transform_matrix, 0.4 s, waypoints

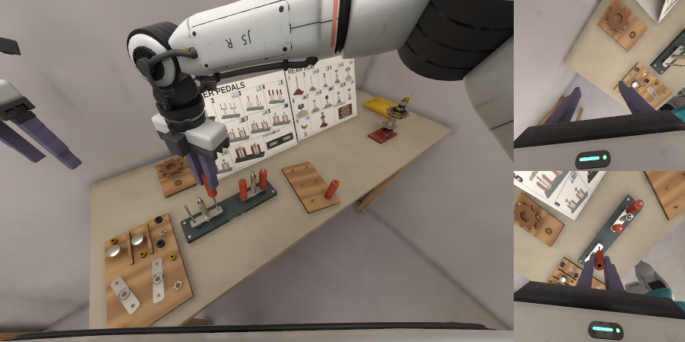R 406 111 175, 0 0 -100, -48 -88 0, 21. L 433 453 228, 0 0 -100, -22 -97 0, 92. Base. Head -1 48. Camera 149 -1 498, 67 -1 -75, -2 -100 0
right matrix: 0.876 -0.482 0.001 0.406 -0.482 -0.876 -0.001 0.111 0.001 0.001 -1.000 0.175; gripper: 0.021
left matrix: 0.975 -0.224 0.002 0.433 -0.224 -0.975 0.003 0.453 0.001 -0.003 -1.000 0.228; gripper: 0.092
base: 0.000 0.000 0.000
head: -0.016 0.842

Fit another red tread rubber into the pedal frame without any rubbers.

right matrix: 0.876 -0.482 0.000 0.406 -0.482 -0.876 -0.002 0.111 0.001 0.001 -1.000 0.151; gripper: 0.000
